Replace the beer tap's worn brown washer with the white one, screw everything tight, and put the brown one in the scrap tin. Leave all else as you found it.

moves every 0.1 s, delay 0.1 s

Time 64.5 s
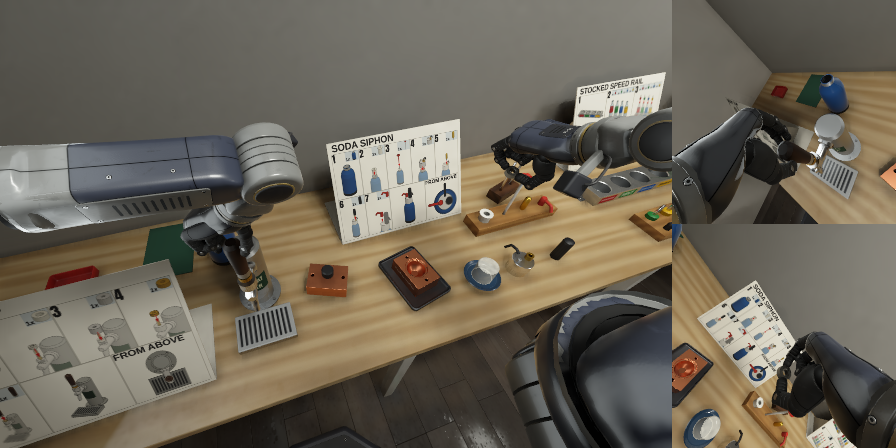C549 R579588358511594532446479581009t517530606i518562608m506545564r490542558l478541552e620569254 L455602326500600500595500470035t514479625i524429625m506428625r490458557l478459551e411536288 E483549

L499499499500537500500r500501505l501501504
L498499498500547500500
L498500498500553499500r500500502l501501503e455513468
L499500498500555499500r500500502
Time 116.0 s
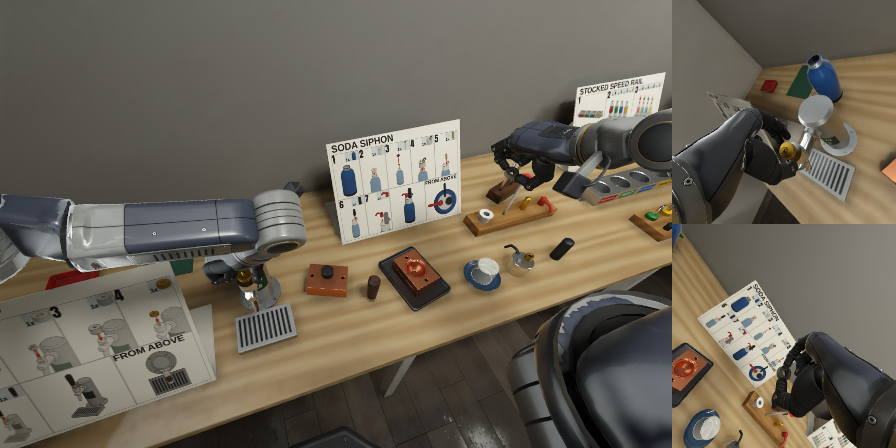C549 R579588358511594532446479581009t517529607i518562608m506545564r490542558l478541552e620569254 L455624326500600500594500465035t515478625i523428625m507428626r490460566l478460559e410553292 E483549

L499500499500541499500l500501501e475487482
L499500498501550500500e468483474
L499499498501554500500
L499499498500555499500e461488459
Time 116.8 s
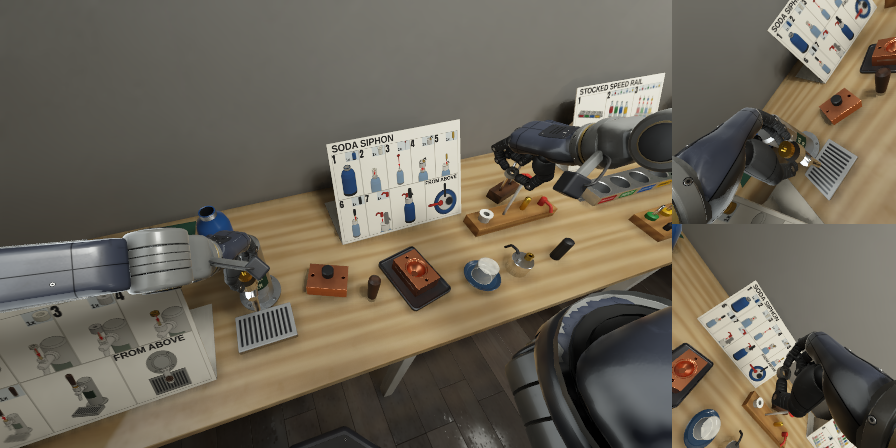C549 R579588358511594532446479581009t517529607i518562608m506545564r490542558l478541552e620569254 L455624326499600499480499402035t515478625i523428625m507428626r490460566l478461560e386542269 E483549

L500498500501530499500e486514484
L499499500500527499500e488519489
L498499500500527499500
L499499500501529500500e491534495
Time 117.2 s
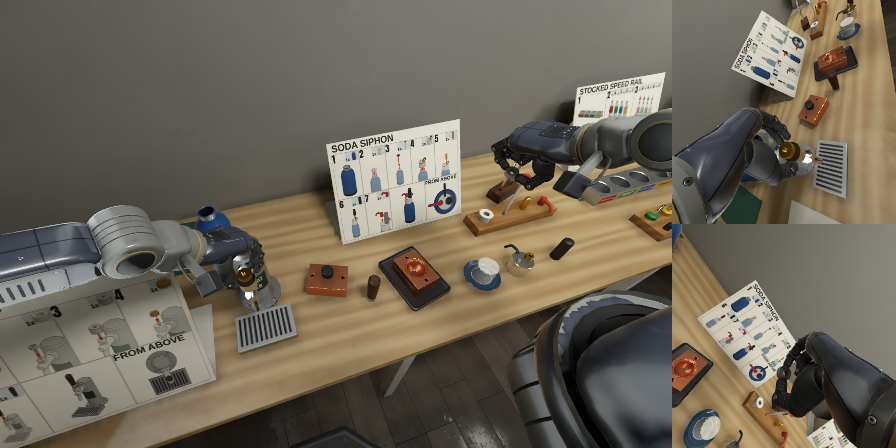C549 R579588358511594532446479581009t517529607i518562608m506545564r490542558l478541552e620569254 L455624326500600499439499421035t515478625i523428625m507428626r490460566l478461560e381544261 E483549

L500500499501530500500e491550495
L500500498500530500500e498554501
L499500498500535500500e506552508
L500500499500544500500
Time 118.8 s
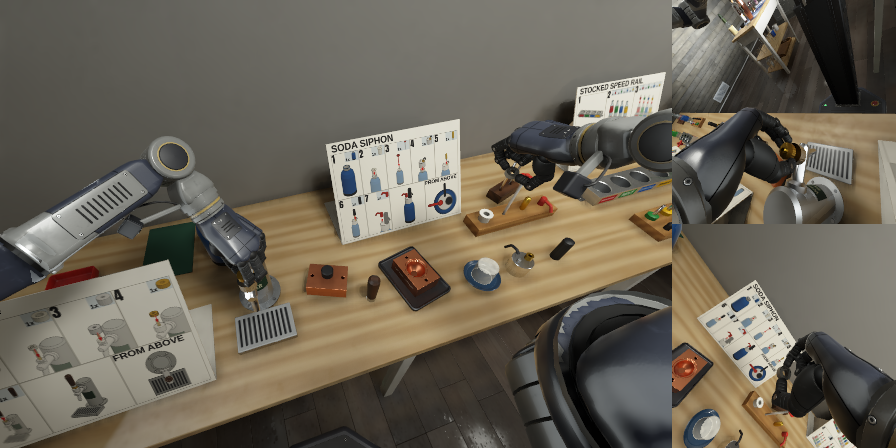C549 R579588357511594532446479581009t517529607i518562608m506545564r490542558l478541552e620569254 L455624326499600500408499539020t514472624i523437625m506437624r490460564l479461558e390572276 E483549

L499499498500447500500i499508498m500507498r500500497e470499461
L499499498501446500500m500508497r500500497l501499497
L500499498501450500500r500500497e479479470
L500499498501458499500i498509497r500500497l500500498e486470480
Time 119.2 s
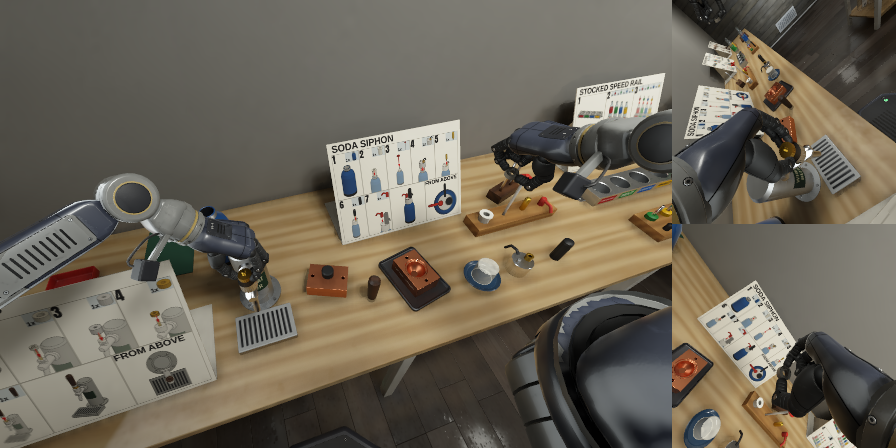C549 R579588358511594532446479581009t517529607i518562608m506545564r490542558l478541552e620569254 L455624326499600500404499471019t514471624i524437625m506437625r490460561l479461555e381572264 E483549

L499499498500464500500t504485496r500499497l500500498
L499500498500466500500
L499500498500466500500e500486500
L499499498500467501500r500499498l500499498e501499504
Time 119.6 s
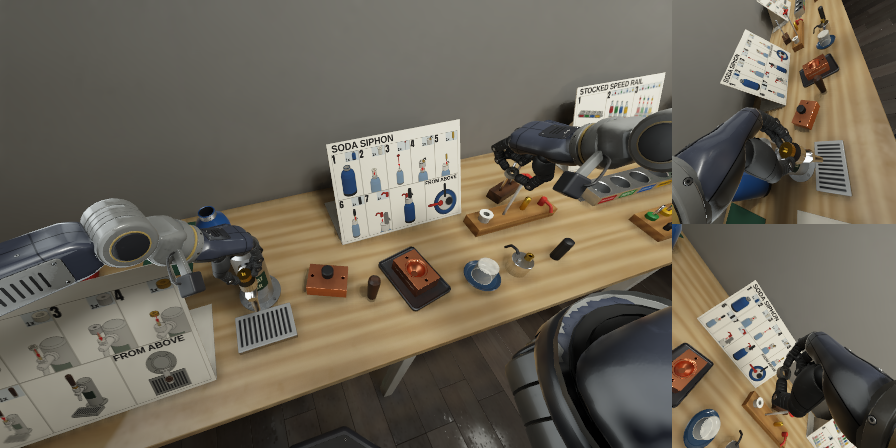C549 R579588358511594532446479581009t517529607i518562608m506545564r490542558l478541552e620569254 L455624326500600499434500425019t514471624i523437625m506437625r490459558l479460553e377559258 E483549

L500500498500467501500
L500500498501463501500
L499499498501457501500r499499499l500499499e516510527
L499499499500453501500
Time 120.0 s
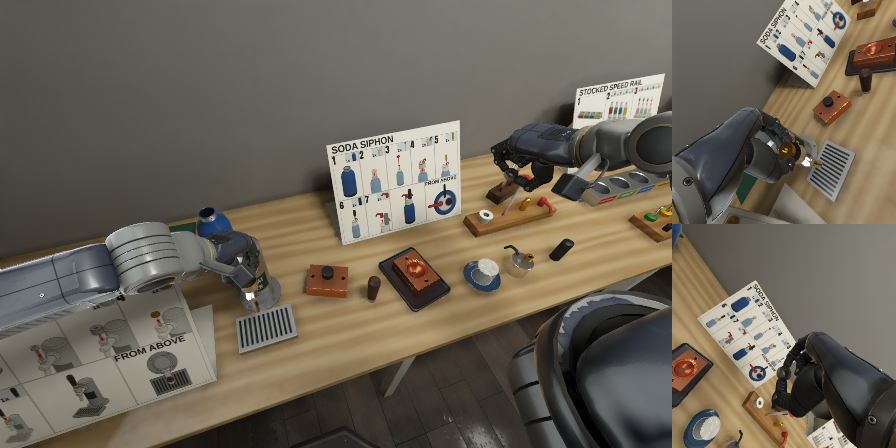C549 R579589358511594532446479581009t517529607i518562608m506545564r490542558l478541552e620569254 L455624326501600499490500400019t514470624i523436625m506437625r490458556l478459551e381562265 E483549

L500499499500448501500e534513545
L500499499500445501500e541511547
L500500499500445501500e546505544
L500500498500447502500e546487539
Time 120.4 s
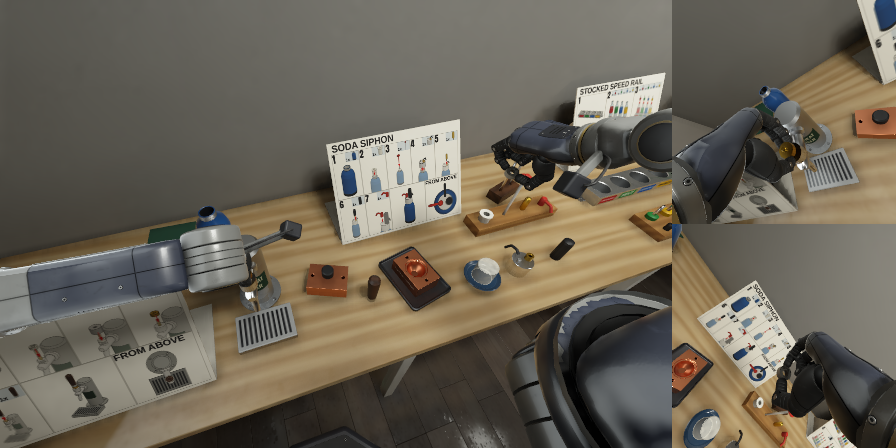C549 R579588358511594532446479581009t517529607i518562608m506545564r490542558l478541552e620569254 L455624326502600500556499417019t514471624i523437625m506437625r490458556l478459551e392566279 E483549

Re500500502 L500499498499453502500e542471531
L499499499499464501500t502491498i499505499m500504499e533472520
L499498499500480501500t500498500i500501500m500501500e519481510
Lt500501500i500499500m500499500
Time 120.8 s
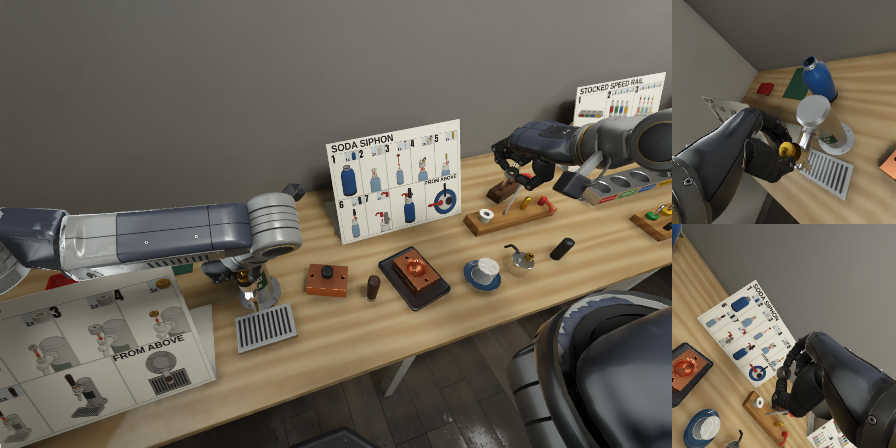C549 R579589357511594532446479581009t517529607i518562608m506545564r490542558l478541552e620569254 L455624326500600500594500467020t514472624i524436625m506436625r490458556l478459551e409556292 E483549

L499499498500499500500t500502500i500497500m500498500
Rt500502498 Lt501503500i500496500m500497500e503496501
Lt501505500i500495500m500495500r500501501l500501501
L500499499500506500500t501504500i500496500m500495500r500503503
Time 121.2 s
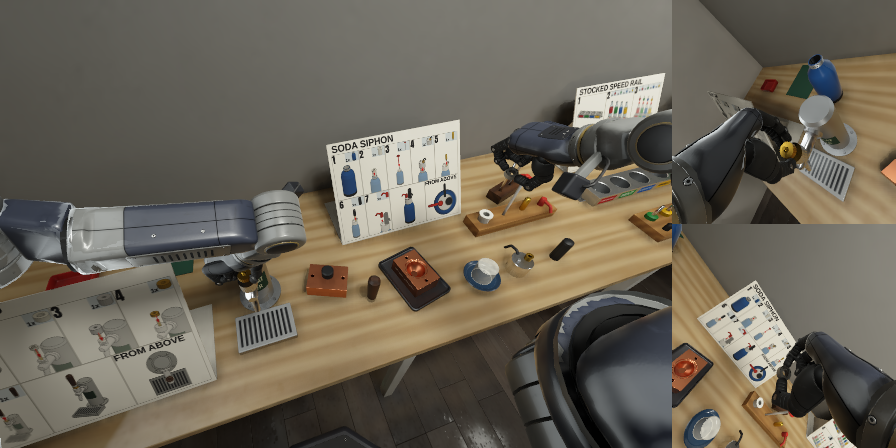C549 R579589358511594532446479581009t517529606i518562608m506545564r490542558l478541552e620570254 L455624326500600500595500468028t515475624i524432625m506433625r490458556l478459551e410554292 E483549

L499500499500521500500i500497500m500496500r500501506l500501504
L498500499500536500500r500501505
L498499499500547500500l501501506e470484477
L499499498500553500500r500500502
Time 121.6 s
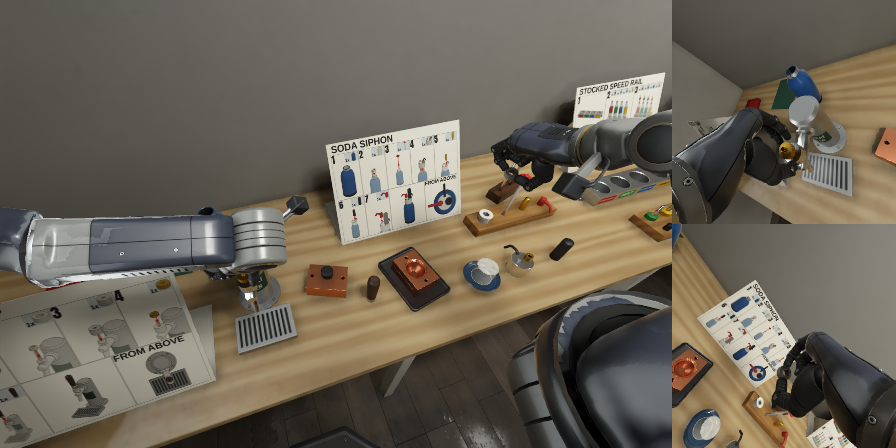C549 R579589357511594532446479581009t518529606i518562608m506545564r490542558l478541552e620569254 L455624326500600499568500427034t515478624i524429625m506429625r490460562l478460556e401550286 E483549

L500499498500555500500r500500502l501501504e459485461
L500499498500554499500r500500502e462486457
L499499498500551499500r500500502
L499499499500547499500r500500502e479486466
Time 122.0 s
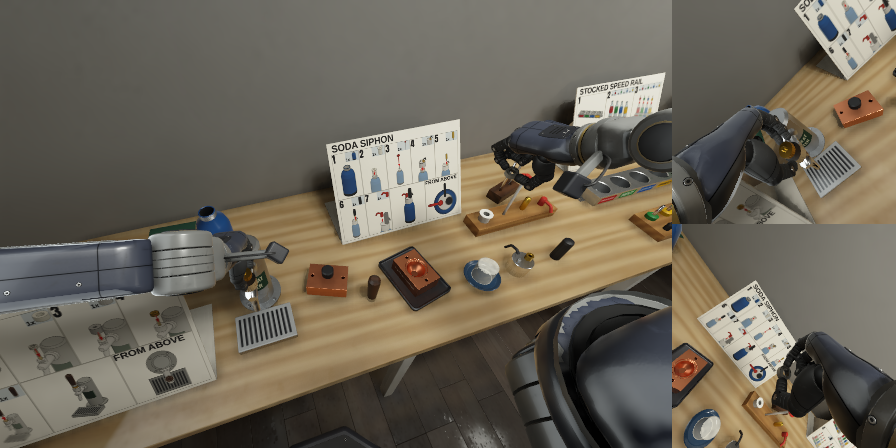C549 R579588358511594532446479581009t518529606i518562608m506545564r490542558l478541552e620569254 L455624326499600499495499400034t515478624i524429625m506429625r490460565l479461559e386544269 E483549

L499499499501539499500
L499499500501531499500e491498484
L499499500500528499500e490511488
L500499500500528499500
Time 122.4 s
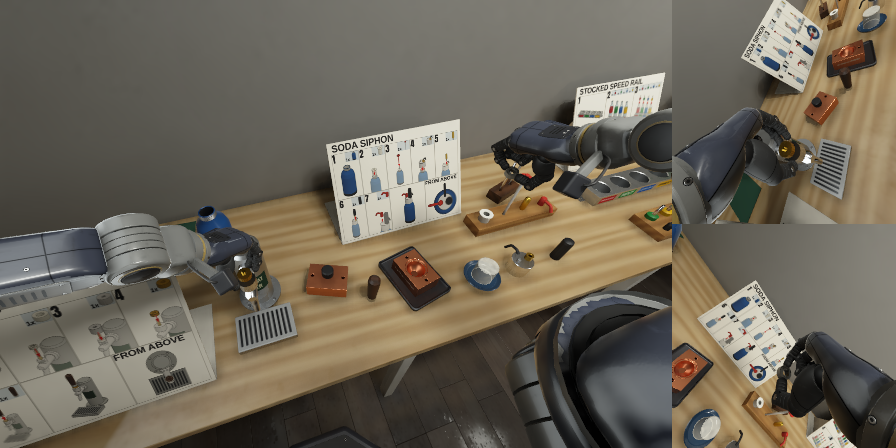C549 R579588358511594532446479581009t518529606i518562608m506545564r490542558l478541552e620569254 L455624326499600499450499413034t515478624i524429625m506429625r490460566l479461560e383541263 E483549

L499499500501529499500e489537493
L499499500501530500500e489555494
L499500499500531500500e496560499
L500500498500535500500e506559507
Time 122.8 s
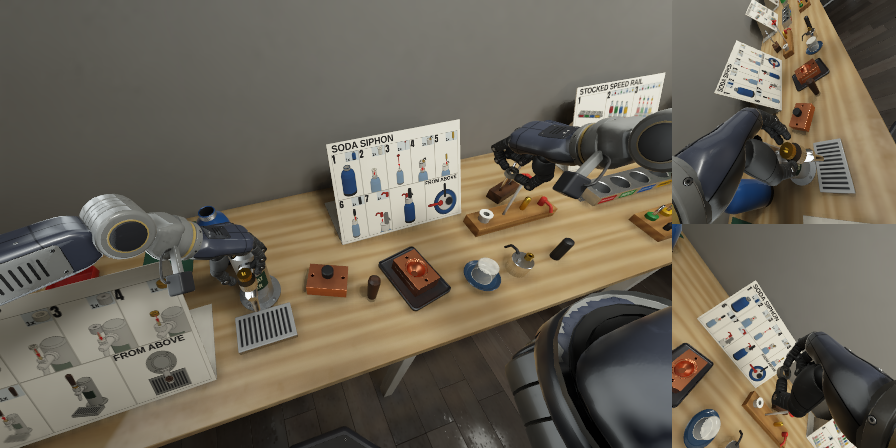C549 R579588358511594532446479581009t518529606i518562608m506545564r490542558l478541552e620569254 L455623326500600500418500442034t515478624i524429625m506429625r490460566l479461560e378556259 E483549

L500500498500544500500e515546518
L500500499500552500500
L500500499500556500500
L500500499500554500500t500494500i500507500m500506500e531495541
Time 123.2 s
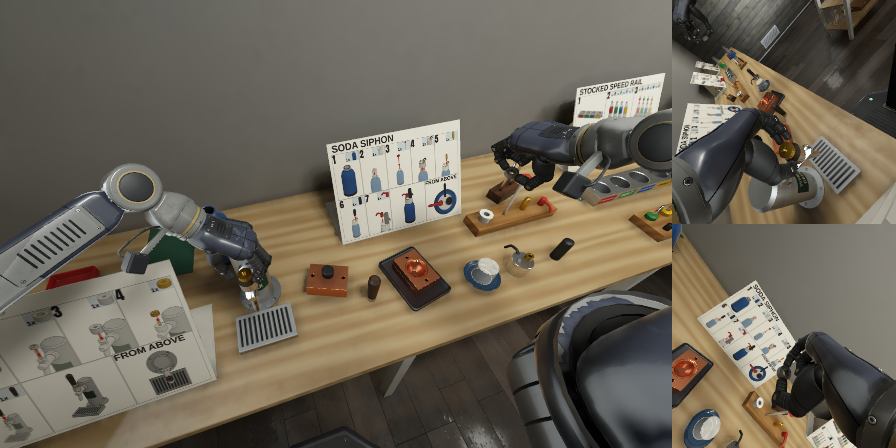C549 R579588358511594532446479581009t518529606i518562608m506545564r490542558l478541552e620569254 L455624326501600500402501518034t515478624i524429625m506429625r490460566l479461560e387576271 E483549

L500499499500547501500t500497500i500503500m500502500
L500498499501536501500t500494499i500503499m500503499r500499499l500500499
L500499499501519501500t500496500i500505500m500505500r500499500l500499500
L499500499500506501500t500501500i500504500m500504500l500499500
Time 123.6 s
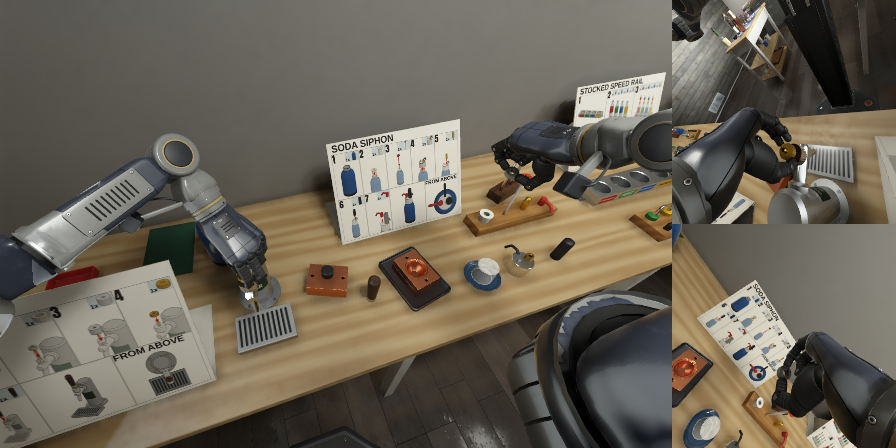C549 R579588357511594532446479581009t518529606i518562608m506545564r490542558l478541552e620569254 L455624325501600500423501564026t515474624i524433625m506433625r490460565l479461559e395574281 E483549

Li500504500m500504500r500500501l500500501
Lt500498500i500501500m501500500
Lt501490498i499504499m500503499r500500498l501500499
Lt501484496i499506498m500505498r500500497l501500497
Lt501483495i499508497m499507497r500500497
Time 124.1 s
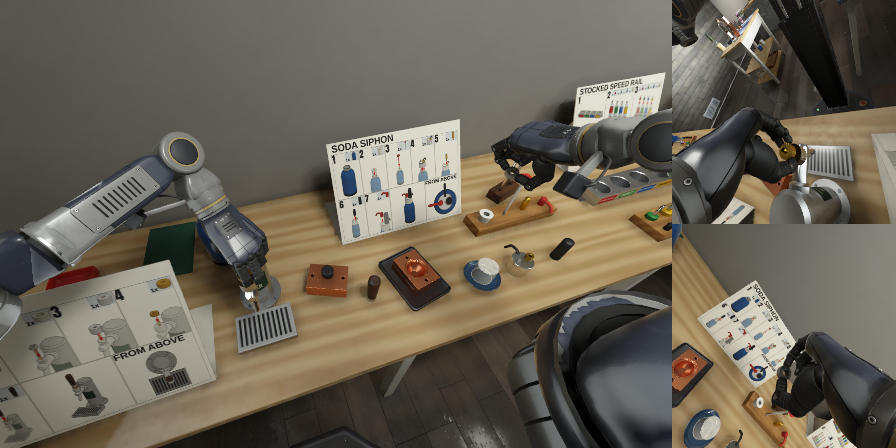C549 R579588358511594532446479581009t518529606i518562608m506545564r490542558l478541552e620569254 L455624326500600500424500565021t515472624i524437625m506436625r490459565l479461559e397573282 E483549

Li499508497m500508497r500500497l501500497
L500499499500489500500r500500497e492498493
L500498499500475500500r500500497l500500498
L499498498501461500500r500500497l500500498
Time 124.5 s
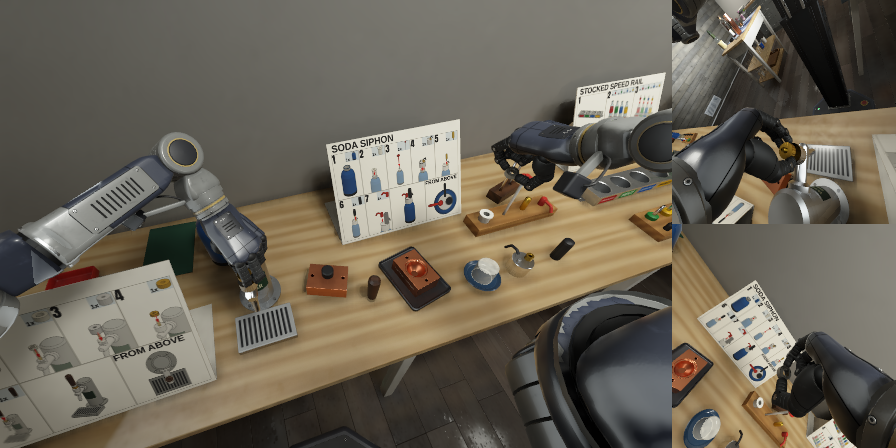C549 R579588357511594532446479581009t518529606i518562608m506545564r490542558l478541552e620569254 L455624326500600499417500556019t515471624i524438625m507437625r490460561l479461556e393573279 E483549

L499498498501451500500e469504463
L499498499500447500500r500499497l500499498
L499498499500447500500e475493464
L499498499501452499500e480481471
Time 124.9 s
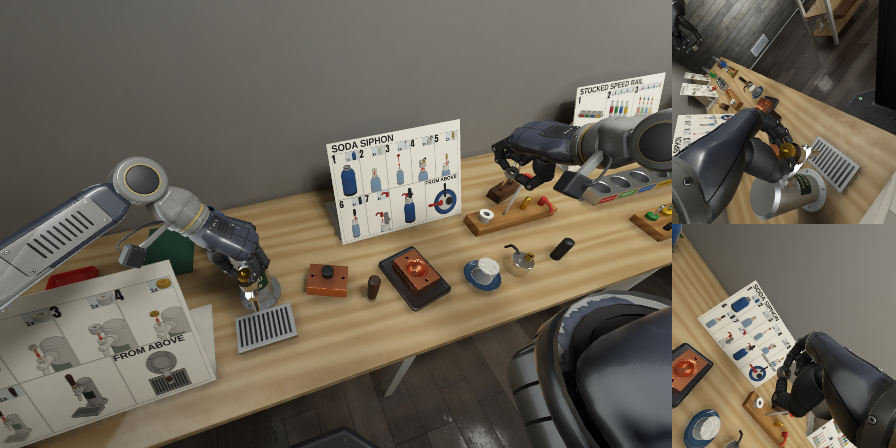C549 R579588357511594532446479581009t518529606i518562608m506545564r490542558l478541552e620569254 L455624326499600499400499497019t514471624i524438625m507437625r490460559l479460554e384574267 E483549

L499498499501458500500t503485496m499508497r500499499l500499498
L499498499501462500500e492471489
L499498499501464500500e497465497
L499498498500465500500r499499499
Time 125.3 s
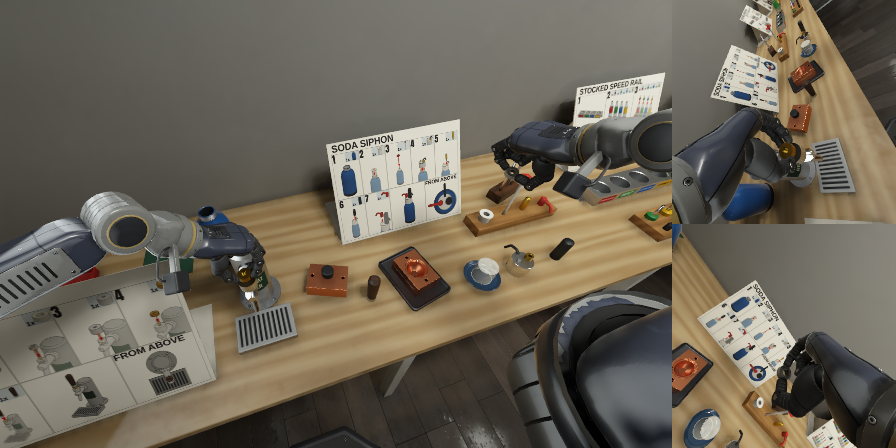C549 R579589358511594532446479581009t518529606i518562608m506545564r490542558l478541552e620570254 L455624326500600500423500436019t515471624i524438625m506437625r490458557l478459551e377565258 E483549

L499498498500466500500
L499499498500465500500
L499498498500461500500e511503521
L499497498500457500500
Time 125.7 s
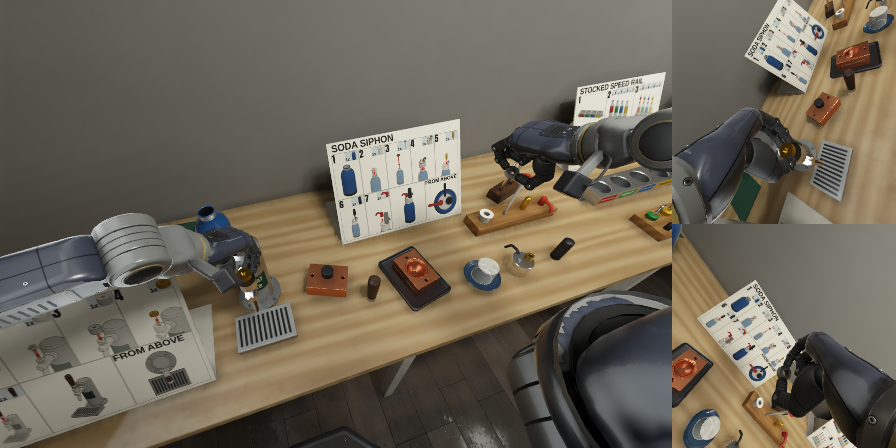C549 R579588358511594532446479581009t518529606i518562608m506545564r490542558l478541552e620569254 L455623326500600500464500407019t516471624i524437625m506437625r490458556l478459551e379558260 E483549

L499498499500453501500e526509539
L499497499500448501500
L499497499500444501500e542512546
L500499498499444501500e546500543
